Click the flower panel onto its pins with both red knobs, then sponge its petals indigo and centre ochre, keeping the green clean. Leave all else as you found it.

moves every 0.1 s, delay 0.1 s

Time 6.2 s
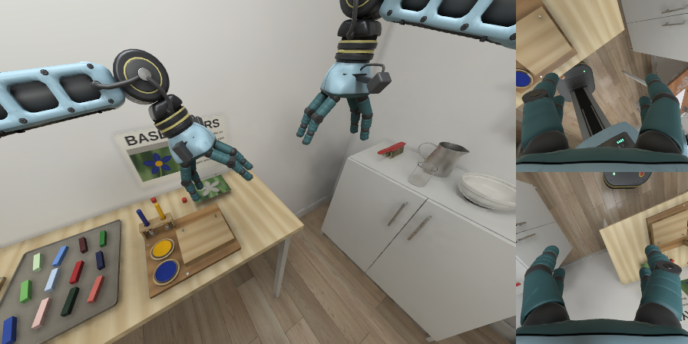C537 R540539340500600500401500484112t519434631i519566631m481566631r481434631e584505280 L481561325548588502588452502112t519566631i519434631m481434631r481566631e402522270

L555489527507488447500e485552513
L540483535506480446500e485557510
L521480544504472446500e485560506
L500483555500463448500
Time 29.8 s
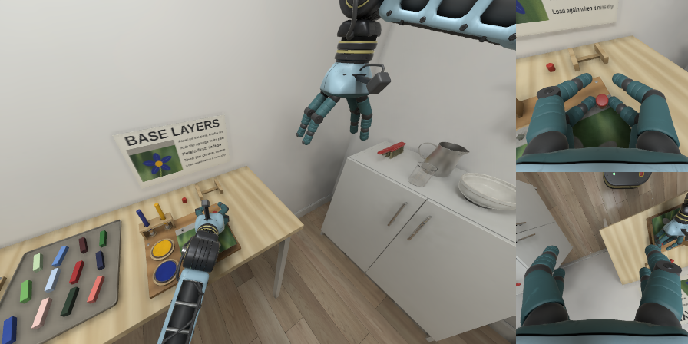C537 R540539340500600500401500484112t519434631i519566631m481566631r481434631e584505281 L460618353488537592599500512026t519521631i519479631m481484629r481517629e450623232

L500496499m500497501r500502500
L500492499m500496501r500503501
L500487499m500497501
L499484499m500498501r500503501
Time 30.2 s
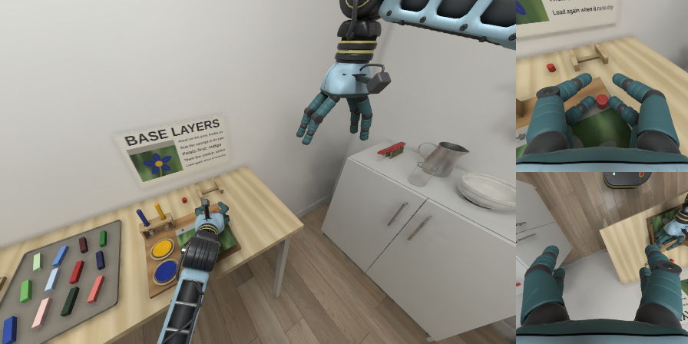C537 R540539340500600500401500484112t519434631i519566631m481566631r481434631e584505281 L460617353488537592599500512026t519521631i519479631m481481630r481518629e450623232

L499486499r500502501
hold
hold
hold
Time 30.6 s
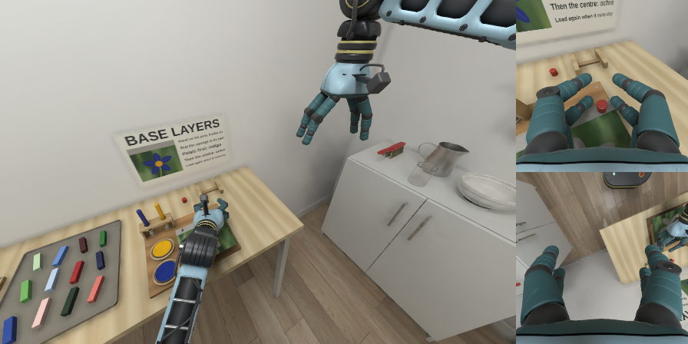C537 R540539340500600500401500484112t519434631i519566631m481566631r481434631e584505281 L460613353488537592599500512026t519521631i519479631m481479631r481521631e451623234

hold
L500499499t500496500i500504500m500504500r500496500
hold
Lt500496500m500504500r500496500
Lt500496500i500504500m500504500r500496500
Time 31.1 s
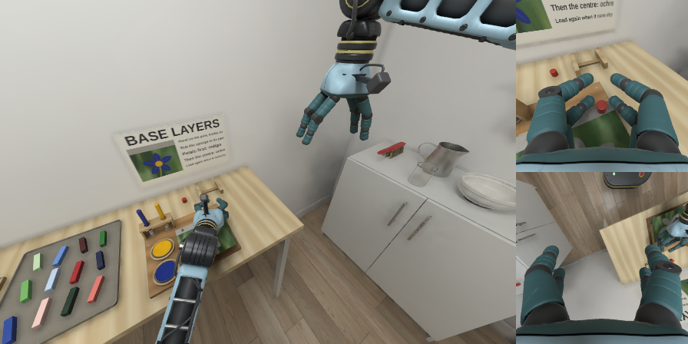C537 R540539340500600500401500484112t519434631i519566631m481566631r481434631e584505281 L460613353488537592599500512020t519518631i519482631m481482631r481518631e451623234

Lt500496500i500504500m500504500r500496500
Lt500496500i500504500m500504500r500496500
Lt500496500i500504500m500504500r500496500
Lt500496500i500504500m500504500r500496500
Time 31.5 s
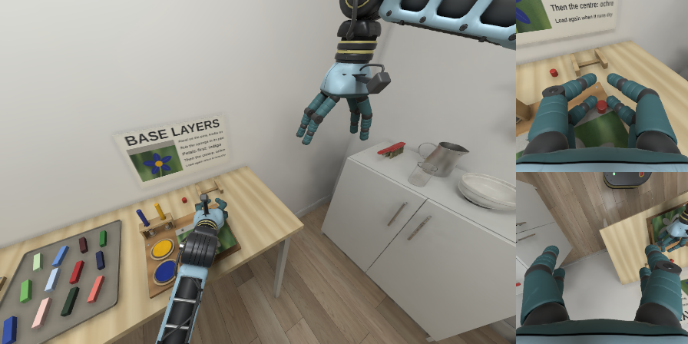C537 R540539340500600500401500484112t519434631i519566631m481566631r481434631e584505281 L460613353488537592599500512012t519514631i519486631m481486631r481514631e451623234

Lt500496500i500504500m500504500r500496500
Lt500496500i500504500m500504500r500496500
Lt500496500i500504500m500504500r500496500
Lt500496500i500504500m500504500r500496500
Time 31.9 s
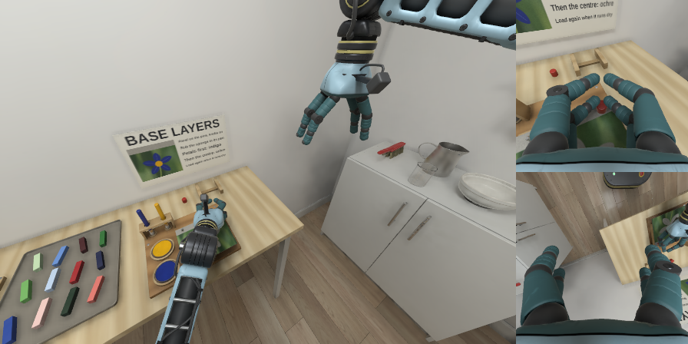C537 R540539340500600500401500484112t519434631i519566631m481566631r481434631e584505281 L460613353488537592599500512004t519510631i519489631m481490631r481510631e451623234

Lt500496500i500504500m500502500r500501500
Lt500496498i500506497m500507497r500493497
Lt500486493i500521489m500521489r500479489
Lr500478489
Lt500494497i500511495m500510495r500489495
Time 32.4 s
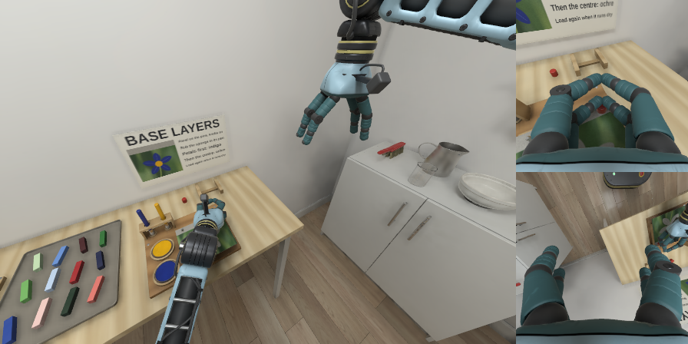C537 R540539340500600500401500484112t519434631i519566631m481566631r481434631e584505281 L460613353488537592599500512000t519505630i519493630m481495630r481506630e451623234

Lt500499500i500502499m500502499r500498499
L500500499t500500499m500501499
L500502499i500502499r500498499
L500504499t500499499
L499506499
L499508499
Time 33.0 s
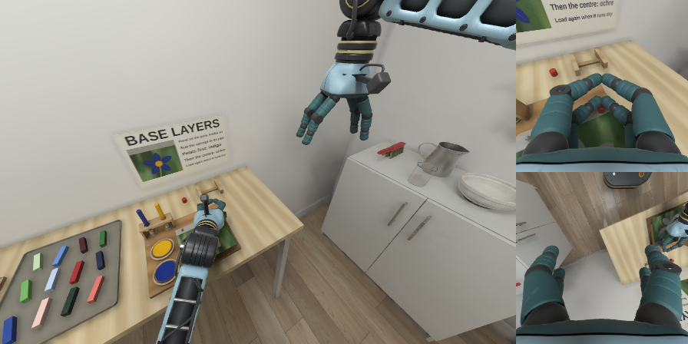C537 R540539340500600500401500484112t519434631i519566631m481566631r481434631e584505281 L460613353488537592599500512000t519506630i519493630m481493630r481507630e451623233

L499509499m500503499
L500509499
L500510499e496501498
L499512499
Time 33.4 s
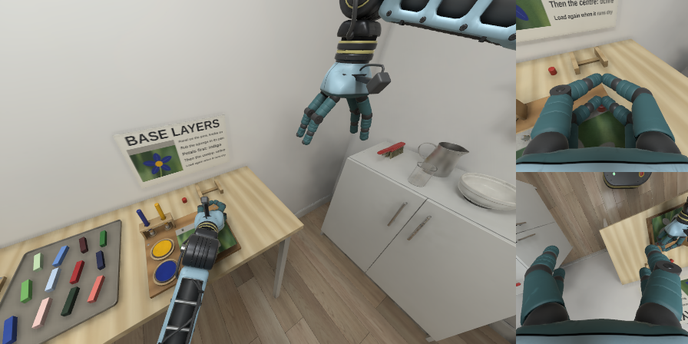C537 R540539340500600500401500484112t519434631i519566631m481566631r481434631e584505281 L460615353488537592599500512000t519507630i519493630m481493630r481506630e451623233

hold
L499510500
L499504500i500503499
L499498500r500497499
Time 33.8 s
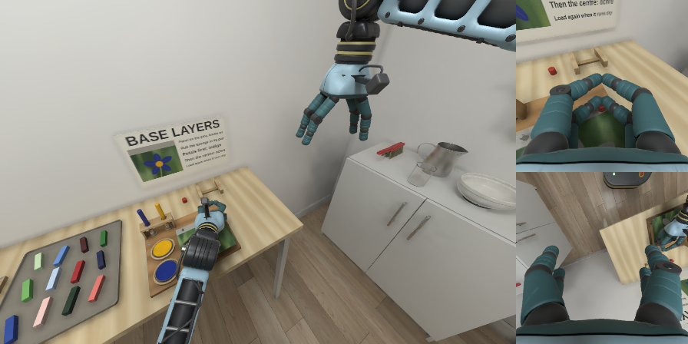C537 R540539341500600500401500484112t519434631i519566631m481566631r481434631e583505282 L460616354488536593599500512000t519507630i519493630m481493630r481506630e450623233

L499493500t500498500
L499489499
hold
L500493498
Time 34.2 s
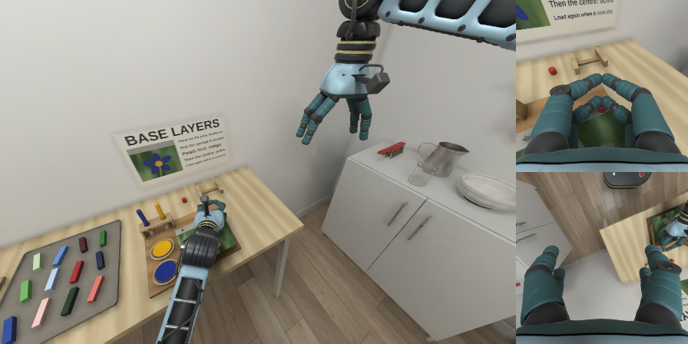C537 R540539340500600500401500484112t519434631i519566631m481566631r481434631e583505281 L460614353488538592599500512000t519506631i519493630m481493630r481506630e451623233

Lt500498499
hold
hold
Lt500498499
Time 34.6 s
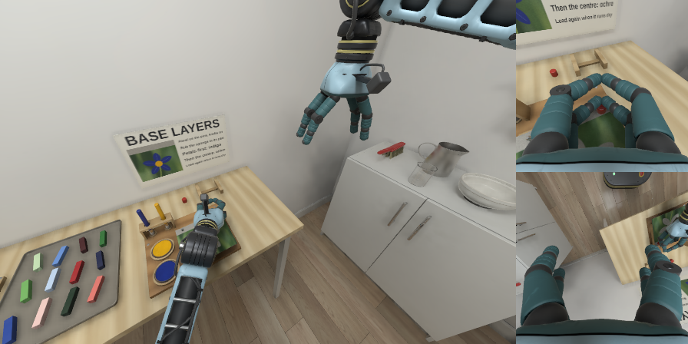C537 R540539340500600500401500484112t519434631i519566631m481566631r481434631e584505281 L460613353488537592599500512000t519506631i519493631m481493630r481506630e451623234

Lm500504499
L493499503499499499500t500500499i500501499m500501499r500499499
L484499509496497499500t500507500i500494500m500494500r500507500
L471499519493495498500t500514501i500487501m500487501r500513501
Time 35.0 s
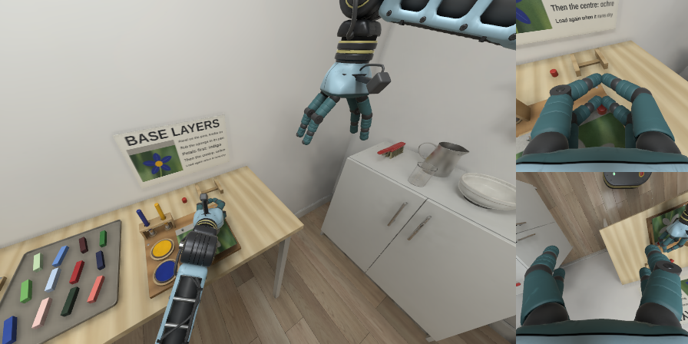C537 R540539340500600500401500484112t519434631i519566631m481566631r481434631e584505281 L459612354488538592599500513000t519507630i519493630m481493630r481507630e451623234

L460499528490494497500t500514501i500486501m500486501r500514501e492492540
L451498534488492496500i500490501m500490501r500510501e488487549
L447498536486492496500i500495500
L446501537486491496500t500501500
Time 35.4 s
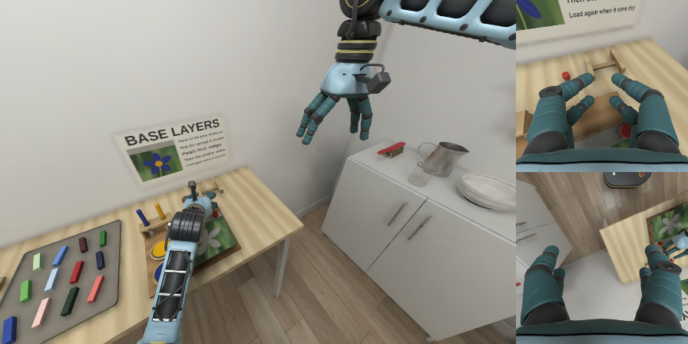C537 R540539340500600500401500484112t519434631i519566631m481566631r481434631e584505281 L446613363483548586598499520025t519521631i519480631m481480631r481520631e449621245

L446507536485491497500
L449515534486491497500
L453523531486491497500
L461525525488492497500
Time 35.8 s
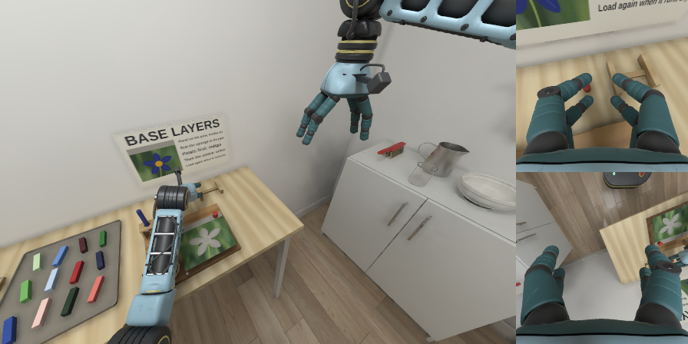C537 R540539340500600500401500484112t519434631i519566631m481566631r481434631e584505280 L429616375477563575595499530026t519521631i519479631m481479631r481521631e444613262

L471522519491494497500
L482514511
L491507505
L497502501499499500500
